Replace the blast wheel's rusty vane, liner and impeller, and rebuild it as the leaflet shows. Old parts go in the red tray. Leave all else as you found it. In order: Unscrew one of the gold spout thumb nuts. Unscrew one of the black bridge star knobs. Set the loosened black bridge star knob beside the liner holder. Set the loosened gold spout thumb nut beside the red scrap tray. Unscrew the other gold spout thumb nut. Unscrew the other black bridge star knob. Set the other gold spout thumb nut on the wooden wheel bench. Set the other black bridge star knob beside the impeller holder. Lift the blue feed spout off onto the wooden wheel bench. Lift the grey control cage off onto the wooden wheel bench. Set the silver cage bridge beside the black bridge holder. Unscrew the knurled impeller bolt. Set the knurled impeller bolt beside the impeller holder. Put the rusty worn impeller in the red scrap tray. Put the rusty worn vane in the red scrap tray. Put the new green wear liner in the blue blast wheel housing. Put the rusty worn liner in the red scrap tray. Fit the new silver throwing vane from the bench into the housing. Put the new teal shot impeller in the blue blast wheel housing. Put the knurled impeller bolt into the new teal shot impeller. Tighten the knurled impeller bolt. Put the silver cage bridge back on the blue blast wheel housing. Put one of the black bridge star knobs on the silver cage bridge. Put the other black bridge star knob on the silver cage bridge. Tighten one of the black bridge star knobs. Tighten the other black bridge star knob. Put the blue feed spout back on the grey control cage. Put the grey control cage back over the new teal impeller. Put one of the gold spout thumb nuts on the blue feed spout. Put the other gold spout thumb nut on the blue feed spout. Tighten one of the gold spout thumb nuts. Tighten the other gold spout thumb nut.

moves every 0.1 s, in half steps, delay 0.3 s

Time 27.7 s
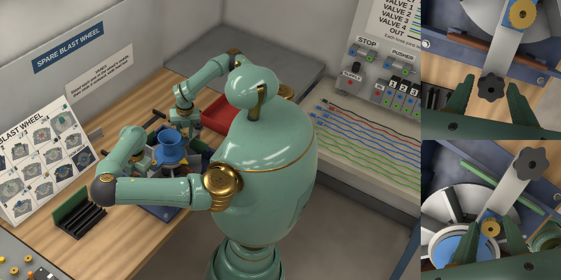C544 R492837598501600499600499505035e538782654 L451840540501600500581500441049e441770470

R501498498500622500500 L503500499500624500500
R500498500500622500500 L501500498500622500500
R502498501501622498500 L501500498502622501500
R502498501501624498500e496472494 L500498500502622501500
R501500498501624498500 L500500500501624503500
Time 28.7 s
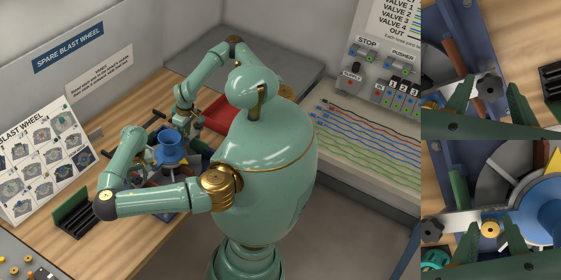C544 R491837598499600500442500419035e537766653 L451840541500600500404500473049e441785468

hold
hold
R499498502500490500465 L503498499502490501460
R499498504500476500500 L503496499502476501460
R499498502500440500500 L503496499500440500463
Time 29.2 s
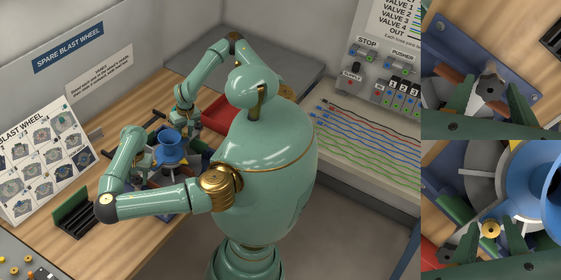C544 R492837598499600500412499452035e536761651 L451840541500600500401500517049e442789469

R500498500500404500500 L503496499500404500500
R503498499499386502500 L503496499500386500500
R503498499499382502500e505536508 L503496499500382500500
R502498501499382502500 L503496499500382500500
R502498501499382502500 L503496499500382500500
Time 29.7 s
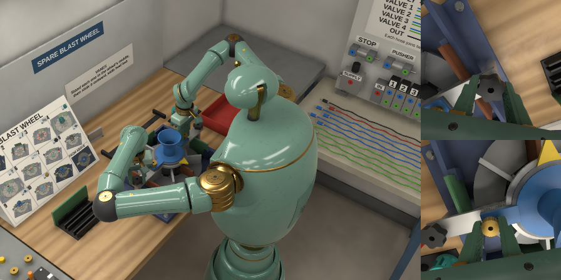C544 R491837599500600500448500415023e537764652 L452840541500600500406500466035e441786468

R502498501497380501500 L503496499501380498500
R504498501497380501500 L503496499501380498500
R503498503497382501500 L503496499501382498500
R503498503499382502500e502538501 L503496499501382498500
R503498503499382502500 L503496499501382498500
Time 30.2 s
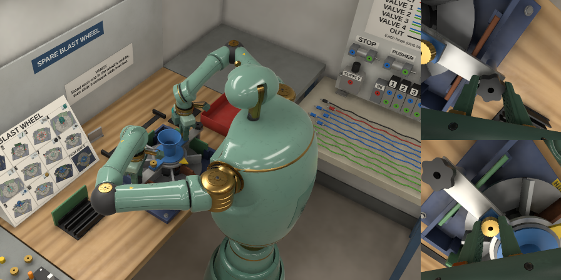C544 R491837598500600499551500414023e537772654 L452840541499600500486500401035e441778469

R503498503499380502500 L503496499501382498500
R500498504500380500500 L503496499501380498500
R500498504500382500500 L503496499501382498500
R500498504499382502500 L503496499501382498500
R500498504499382502500 L503496499501382498500
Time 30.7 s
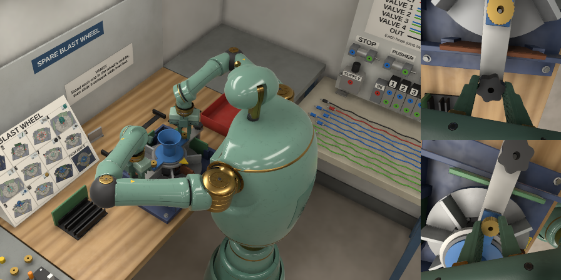C544 R492837598501600499600499504023e538781654 L452840541500600500580500440035e441771469

R499498504499382502500e500538494 L503496499501382498500
R499498504499382502500 L503496499499382497500
R499498504499382504500 L503496499499380497500
R499498504499382504500 L503496499501382498500
R497498501499382504500e502540490 L503496499501382498500
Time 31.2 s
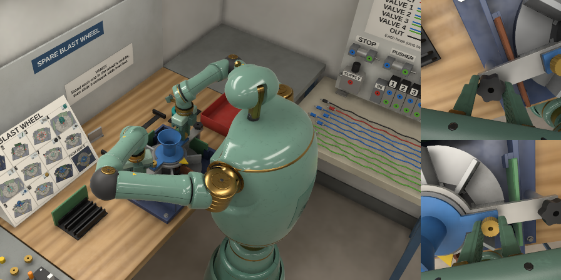C544 R492837598502600500544499590023e538789653 L451840541499600501590500543035e442764471

R497498501499382502500 L503496499501382496500e510462512
R497498501497382501500 L503496499501382496500
R497498501497390501500 L503496499501390498500
R498498499497430501500 L503496499501430498500
R498498499497472501500 L503496499503472499500
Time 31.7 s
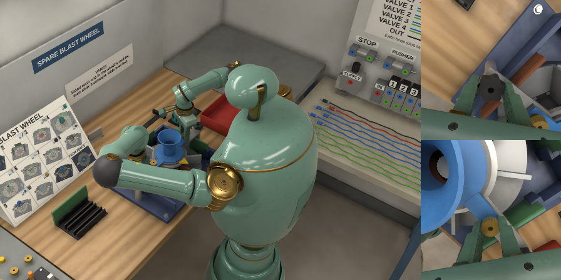C544 R492837599501600502441499581023e537798651 L451840540499600500505500600035e443755474

hold
hold
R501496498499538502512 L503496499502538501514
R501496498499576502500 L503494499503576499500
R501496498500604500500 L500496500503604499500
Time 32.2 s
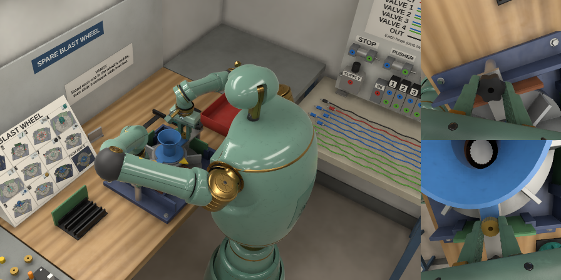C544 R492837599501600501413500549023e538803649 L451840540499600500463500593035e445750476

R501498498500616500500 L500500500500616500500
R501500498500622500500 L502500501499622502500
R503500499500624500500e502466507 L502500501501622503500
R502498501500622500500 L500500500502622501500
R501498498500622500500 L500500500502624501500
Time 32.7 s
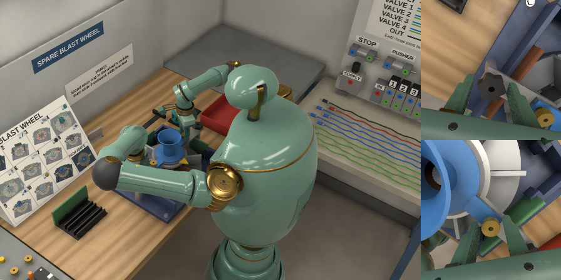C544 R492836599500600501473499596035e538796652 L452839540500600501540499592049e443756473

R500498500500622500500 L503500499499624502500
R500498500501622498500e499470504 L501498498499622502500
R501498498501622498500 L500498500499622502500
R501498498500622500500 L500500500502622501500
R500498500500624500500 L500500500502624501500
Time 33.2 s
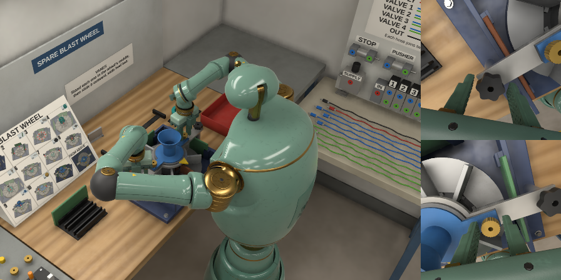C544 R492836599500600500575500566035e538786654 L452839540500600501600500504049e442765470

R500498500500624500500 L503500499501622503500
R500498500500622500500 L503500499501622503500
R501500498500622500500 L500500500499622502500
R501500498501624498500 L500498500499624502500
R502498501501622498500e497476497 L500498500500622500500
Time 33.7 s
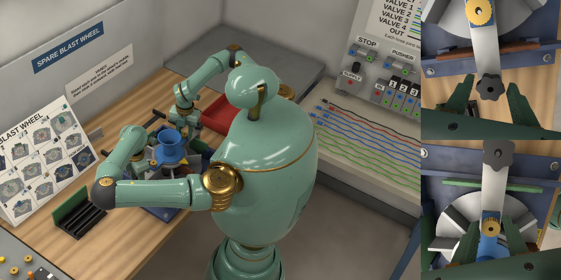C544 R491836598500600499592500461035e538777654 L452839541500600501548500412049e441773469

R502498501500622500500 L501500498502622501500
R500498500500622500500 L500500500502622501500
R500498500500622500500 L502498501501624503500
R500498500500624500500 L502500501499624502500
R502500501500622500500 L501500498499622502500
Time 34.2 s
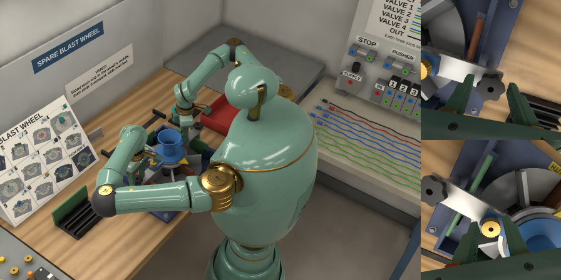C544 R492836599499600500505500400035e537770654 L452839541501600500442501419049e441780468

R500498500500616500500 L501500498500614500500
R501498498500574500500 L500500500500572500500
L500500500500528500500
hold
hold
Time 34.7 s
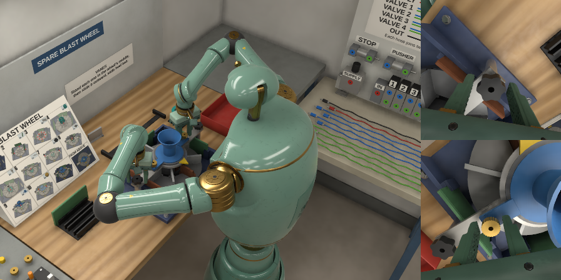C544 R491836599499600501415500447035e536760651 L452839541500600500401500511049e441788468

R502500501500494500465 L502500501502492501460
R502502501498480499500 L500500500500478500460
R500502500498442499500 L501500498500442500460
R502500501500404500500 L503500499500404500500
R502500501499384502500 L503500499498384499500
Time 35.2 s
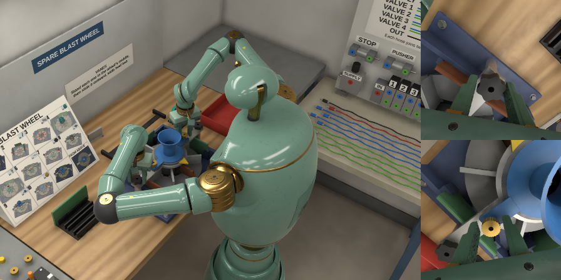C544 R491836599499600501414499448025e536759651 L452839541500600500401500513034e442789468

R502500501497380501500 L503500499498380499500
R502500501497380501500 L503500499500380500500
R502500501499380502500 L503500499501382498500
R502500501499380502500e504540506 L503500499501382498500
R502500501497382501500 L503500499501382498500
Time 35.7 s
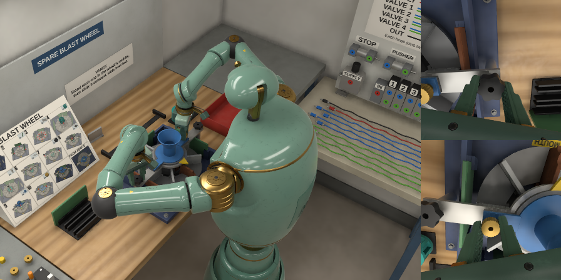C544 R491836599499600500487500401024e537766653 L452839541500600500429500430034e441783469

R502500501498382499500 L503500499501382498500
R502500501500380500500 L503500499501382498500
R502500501500380500500 L503500499501382498500
R502500501497382501500 L503500499501382498500
R502500501497382501500 L503500499501382498500
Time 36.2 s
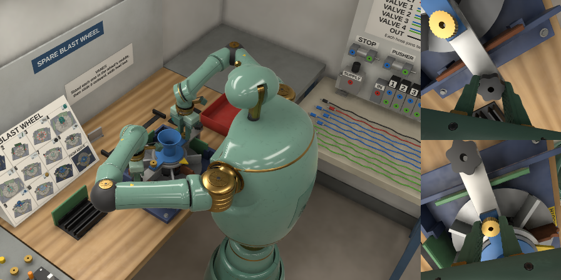C544 R491836598500600499582499442024e538774654 L452839541500600500528500404034e441775469

R502500501499380502500 L503498499501380498500
R501500503499380502500e503538499 L503498499501380498500
R501500503499382502500 L502498501501382498500
R501500503499382502500 L502498501501382498500
R501500503499382502500 L503498499503380499500
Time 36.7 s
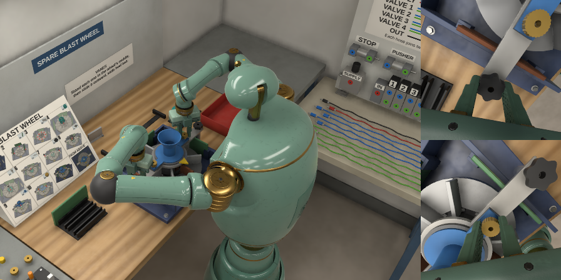C544 R492836598501600499589499545024e538782654 L452839541500600500598500479034e441768470

R502500501499380502500 L503498499503380499500
R502500501499380504500e503542493 L503498499501382498500
R502500501497382503500 L502498501501382498500
R502500501497382501500 L502498501503382499500
R502500501499380502500 L503498499503382499500
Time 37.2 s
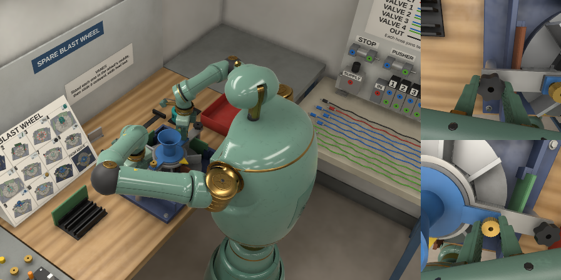C544 R492836599502600501502499600024e537790653 L452839540499600500564501577034e442760472

R502500501497388501500e502540488 L503498499503390499500
R502500501498430499500 L503498499503430499500
R502500501500474500500 L503498499503472499500
hold
hold
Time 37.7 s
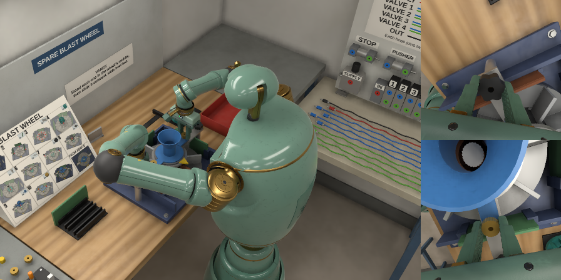C544 R492836599500600501416500554024e538800650 L451839540499600500468500595034e444752476

R502498501500500500500
hold
hold
hold
R502500501500538500511 L502500501500538500515
R502500501500576500500 L502500501500576500500
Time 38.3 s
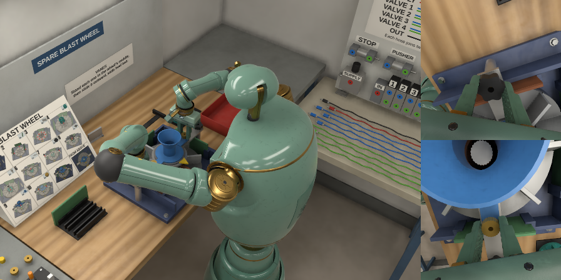C544 R492836599500600501413500549024e538802650 L451839540500600500463500593034e445751476

R501500498501602498500 L500500500502604501500
R501498498501616498500e496464509 L500500500502616501500
R501498498500622500500 L501500498500622500500
R503498499500622500500 L500500500500624500500
R500498500501622498500 L502498501500624500500
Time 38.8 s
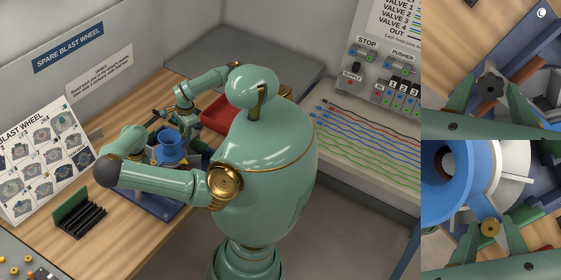C544 R492836599501600501453500588035e538797651 L452839541500600500519500598049e443755474

R500500500501622498500e499468504 L502500501502622501500
R501500498501624498500 L500500500502622501500
R501498498500622500500 L501500498500622500500
R500498500502622501500 L501500498499624502500
R502498501501624498500 L502500501502624501500
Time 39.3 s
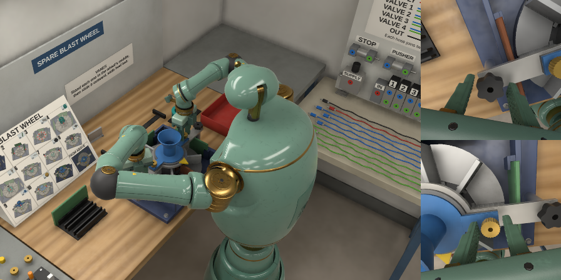C544 R492837599501600500558499581035e538788653 L452839541501600501597499526049e442764471

R502498501501624498500 L502500501502622501500
R500498500501622498500e500474500 L500500500500622500500
R501500498500622500500 L500498500499622502500
R501500498500622500500 L500498500502622501500
R500498500501622498500 L501500498502622501500
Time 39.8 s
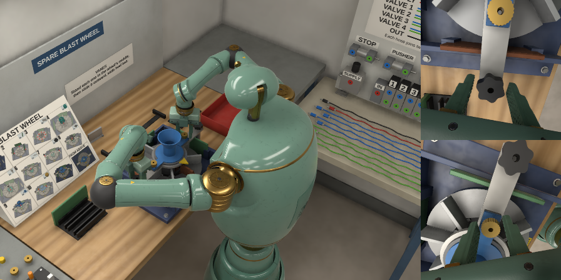C544 R492836599500600499598500482035e538778654 L452839541501600500566500425049e441772469

R500498500501622498500 L501500498500624500500
R500498500500624500500 L503500499500624500500
R502498501500624500500 L502500501502622501500
R502498501501622498500 L500500500502622501500
R501500498501622498500 L501500498500624500500
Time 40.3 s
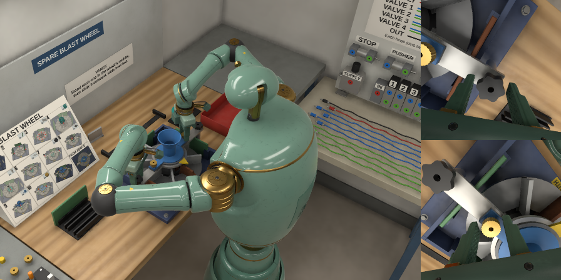C544 R491836599499600500527500404035e538770654 L452839541501600499460500408049e441780469

R498500499500622500500e495470490 L501500498500622500500
R500498500500616500500 L500500500502614501500
R502498501500574500500 L502498501502572501500
L502498501499528502500
R501500498500504500500
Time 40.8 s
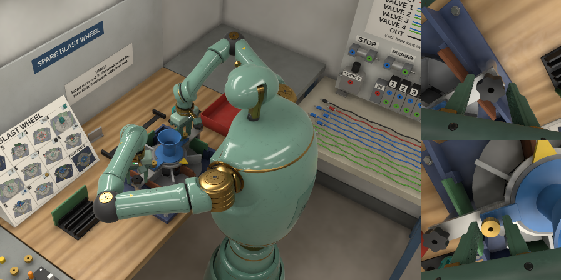C544 R491836599499600500426499433035e537761651 L452839541500600499400500495049e441787469

R500498500 L500500500
hold
hold
hold
R503500499500492500465 L500498500501492498460
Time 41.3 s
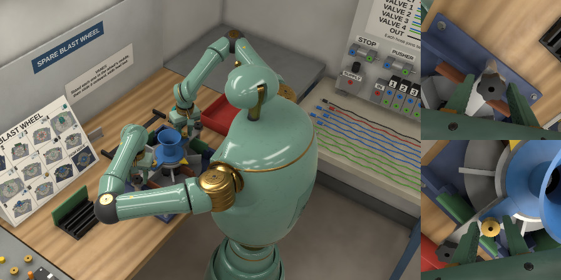C544 R491836599499600500413499451035e536758651 L452839541500600499401500517049e442790469

R503500499500478500500 L501498498503480499460
R501500498500440500500 L501498498502442501463
R503500499500402500500 L501498498500404500500
R503500499499382502500 L501498498498384499500
R503500499499378502500 L501498498498382499500
R502500501500376500500e505542510 L501498498498382499500
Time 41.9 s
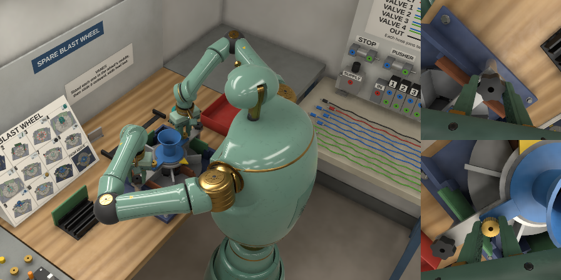C544 R491836599499600500425500434024e536760651 L452839541500600500400500497036e442788469

R502500501500378500500 L501498498499382497500
R502500501498378499500 L503498499499382497500
R502500501498376499500 L503498499499382497500
R502500501497376501500 L503498499501382498500
R502498501497378501500 L503498499499382497500
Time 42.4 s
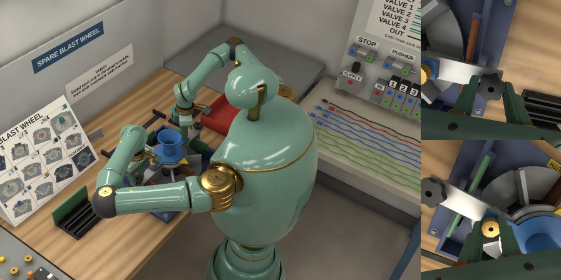C544 R491836599499600500523500403023e537769654 L451839541500600500453500412036e441781468

R503498499497378501500 L503498499499382497500
R503498499500376500500 L503498499499380497500
R503498499498378499500 L503496499499382497500
R503498499497378501500 L503496499499382497500
R502498501497378501500e500538496 L502496501499382497500
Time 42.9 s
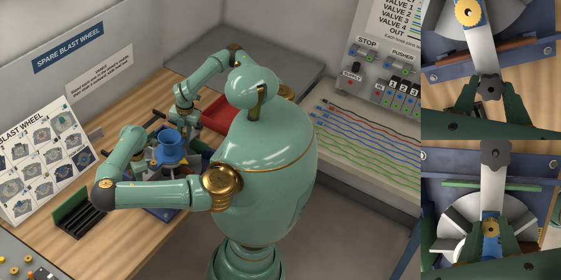C544 R491836599500600499598500479023e538777654 L451839541501600501556500417036e441774469

R502496501500376500500 L502496501499382497500
R502496501499376502500 L502496501499382497500
R502496501497376501500 L502496501500382496500
R502494501499376502500 L500494500500380496500
R502494501499378502500e501538492 L500494500501382496500
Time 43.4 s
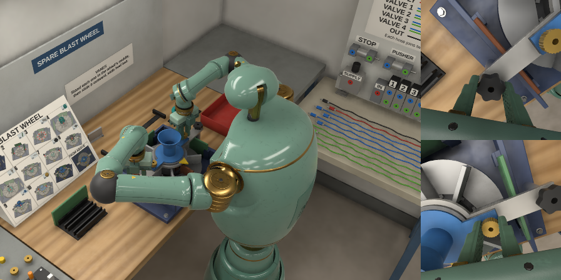C544 R491836599501600500562499578023e537786653 L452839540499600501600501510036e441766470

R502494501497378501500 L500494500501382498500
R502492501497378501500 L500492500501382498500
R502492501499378502500 L500492500501382498500
R502490501499386502500e500534489 L500492500501382498500
R503496499500426500500 L500490500500382500500
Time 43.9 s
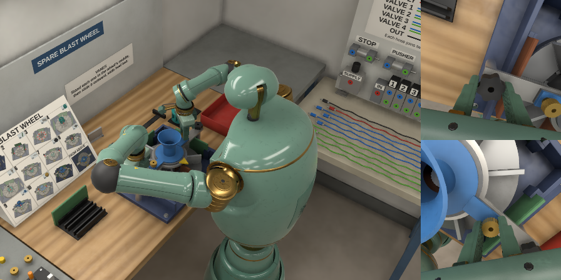C544 R491836599501600501456499590023e537796652 L452839540500600500539500592036e443758473

L501490498500390500500
R502500501500496500500 L501494498500428500500
hold
hold
hold
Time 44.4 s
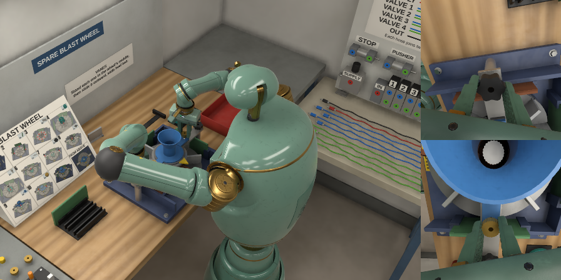C544 R492835599500600501406499534023e538802650 L451838540500600500439500579036e446748476

R503486499 L501486498
R504472501501502498500 L501474498500502500500
R513464511500516500500 L495472490500518500500
R526466523500534500500 L488482480500538500500
R547476544500562500500 L475504465500568500500
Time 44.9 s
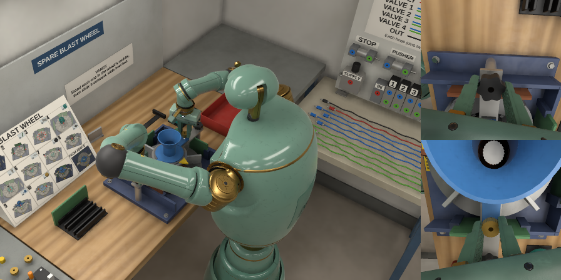C544 R492834599500600501406499534023e537802650 L451837540500600500430500571036e446747476

R566490564500586500500 L464530450500592500500
R578502575498602499500 L458564441500606500500
R582514576498606499500 L459588439499610502500
R577542574500602500500 L460600442501606503500
R567568566501592498500 L464600448501596503500e500572461
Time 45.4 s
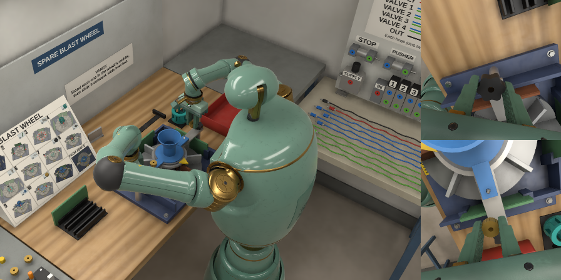C544 R501828608499600501428499570023e549791658 L446836533501600501469499595036e445752466

R549588545501564498500 L476588463501568503500
R527596525500534500500 L486568480499538502500
R511600511502514501500 L494542493499516502500
R503596503 L498522499
R501582498 L500512500
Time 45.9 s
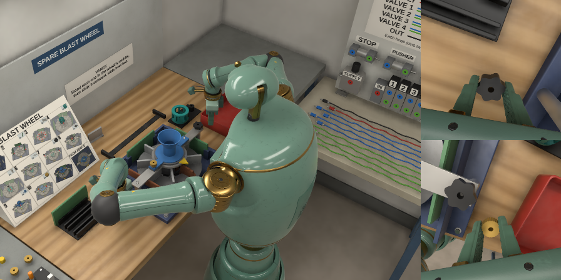C544 R519841625500600500503500600023e580790662 L437860520501600500552499585036e444772455

R501562498 L500510500
R499538497499498502500 L502506501
R499520497
R498512499
R500510500
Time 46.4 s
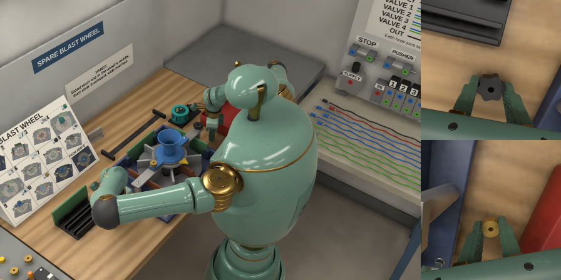C544 R520864626500600501510499600023e583800660 L436867519500600500558500582036e444776455

R500506500
hold
hold
R500502500500500500512 L500502500500500500513
R500498500 L500498500
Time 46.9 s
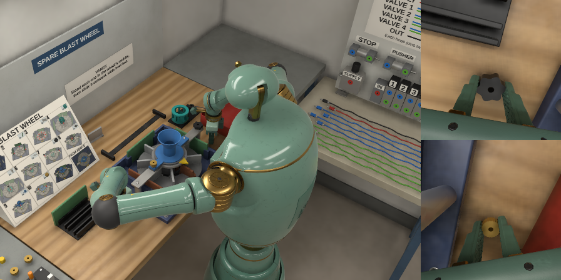C544 R520867626499600501509500600023e583801660 L436867519500600500558500582036e444776456

R500486500 L500484500
R500466500 L502464501
R503436499 L503434499
R503412499 L504410501500508500489
R498398499500510500500 L509394510500532500500
R496396499501524498519 L514394518501562498500
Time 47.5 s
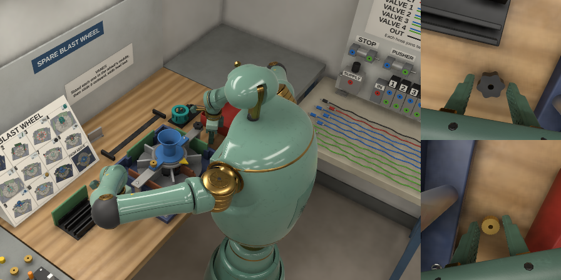C544 R520864626499600500509500600035e583800660 L436864519500600500558500582049e444775455

R495398496501554498500 L519400529500588500500
R490408494499582497500 L523416535500606500500
R488438491499602497500e480476507 L527446536500616500500e494482528
R486468491499612497500e471480502 L525474535500618500500
R486488491499616497500 L525492535499616502500
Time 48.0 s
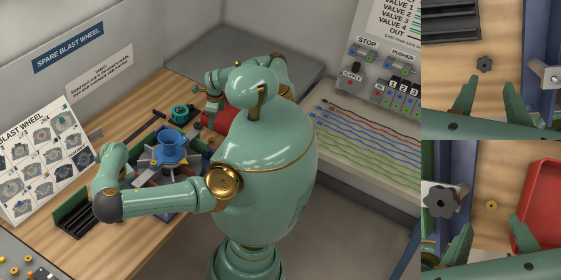C544 R519839626499600501529499596054e582789663 L438839522500600501585500553038e446764452

R486496492501614498500 L527500536499616502500
R486498492501614498500 L527500536500616500500
R486500491501614498500 L525500535500616500500
R486500491500612500500 L525498535502616501500
R486498491500612500500 L525498535502616501500
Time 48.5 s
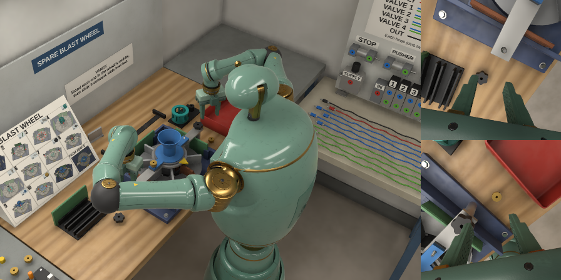C544 R516830624500600500596500529054e576783663 L445831532500600500588500452038e444764460

R486498491500614500500 L527500536502616501500
R488500491500614500500 L525500535502614501500
R488500491500614500500 L525500535500616500500
R486498491500612500500 L525500535500616500500
R486498491500614500500 L527500536500616500500
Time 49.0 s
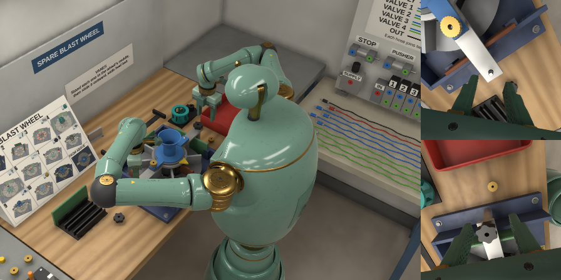C544 R512830622500600500574500433054e570779664 L452831541500600500501500400038e441771469

R486498492500614500500 L525500535502616501500
R486500492500614500500 L525498535502616501500
R486500491500612500500 L525500535502614501500
R488502491500606500500 L526500533500608500500
R490506494500596500500 L523500530500600500500
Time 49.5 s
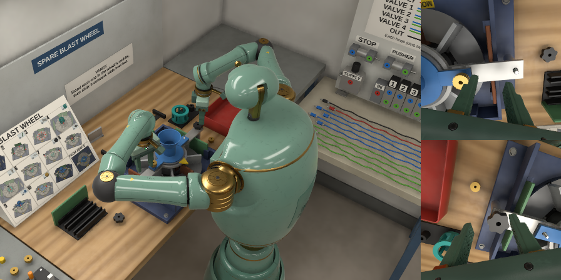C544 R508830619500600500480500402054e566774663 L458831551500600499414500450038e440778481

R493514495500568500500 L516500521500570500500
R497518497500536500500 L508500512500538500500
R499514497500514500500
hold
hold
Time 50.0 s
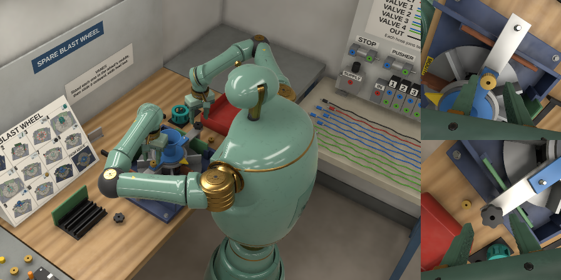C544 R505832618500600501412500452054e562771662 L464831559500600499407500536038e441786491

hold
hold
hold
R503498499
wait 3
R500508500 L503510497502502501500
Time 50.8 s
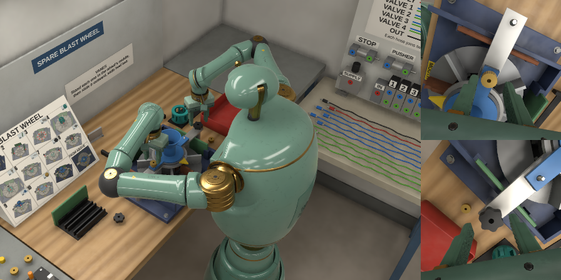C544 R505834618500600500409500458054e561771662 L464831560500600499409500542038e442786491

R498520499 L506520496
R498526499 L505524498503502499500
R500524500 L503522499
R500516500 L500516500500500500500
R501510498499502502500 L501510498
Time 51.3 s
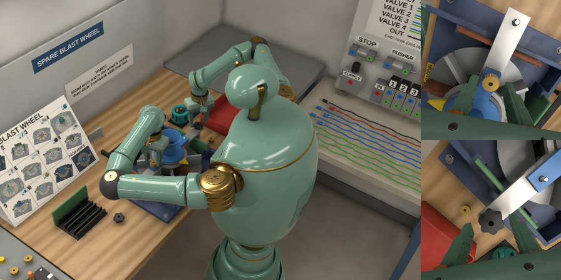C544 R505836617500600500409500458054e561772662 L465834559500600500410500543038e442788491

hold
R502502501
L500500500
R501500498500500500460 L502500501500500500462
R501498498500500500460
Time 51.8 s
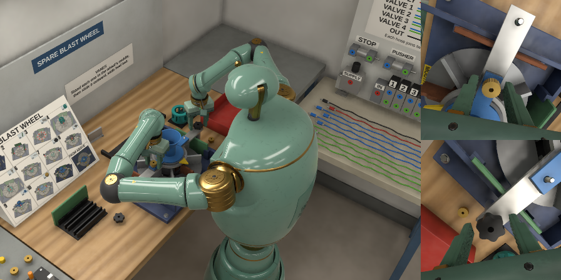C544 R505840617499600500409499459054e561775662 L465837559500600500410500543038e442792490

R500498500500500500460
R500498500500500500490
R500498500502500501490
R500498500502500501490
R500498500500500500500
hold
